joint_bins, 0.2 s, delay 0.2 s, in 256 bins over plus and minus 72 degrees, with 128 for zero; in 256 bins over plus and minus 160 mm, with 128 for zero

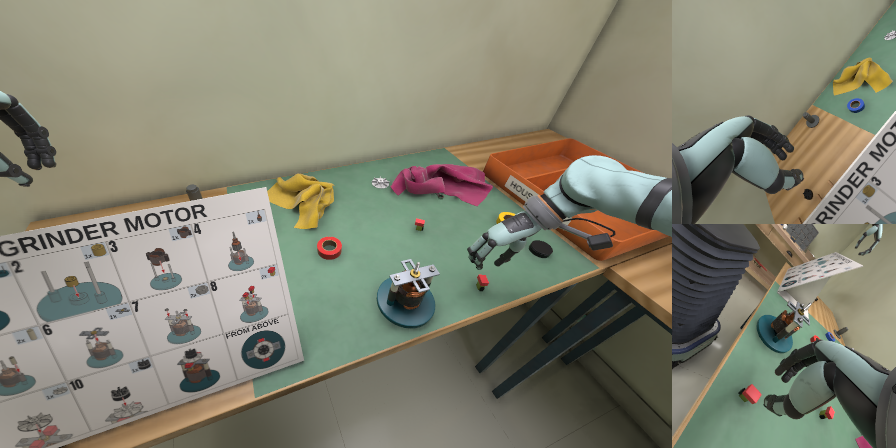R joints 75 85 -77 86 159 -77 -63, 495 -353 75, 0 1 -100, 6 100 1, 27, tips 12 20 104, 20 59 105, 6 59 105. L joints 127 97 -89 116 118 -93 82, 484 306 327, 0 0 -100, -99 -12 0, 23, tips 13 -22 104, 20 -57 105, 5 -57 106. Torso joints 201. Base. Camera 176 -9 506, 72 -8 -69, -10 -100 2

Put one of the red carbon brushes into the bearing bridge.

124 129 128 131 124 135 126 86 128 128 128 128 128 128 128 128 128 128 128 128 128 128 128 128 72 128 128 128 128 128 128 128 128 128 128 128 128 128
